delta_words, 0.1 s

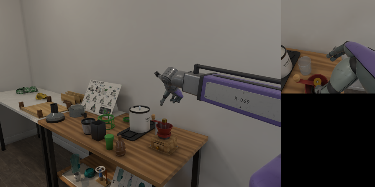R 147 305 1014, -31 87 39, 78 0 63, 74, tips 15 3 122, 24 92 122, 7 92 123, -8 31 78, -18 32 70. Base. Camera 596, 0 25 97, 100 1 0

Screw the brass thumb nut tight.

done
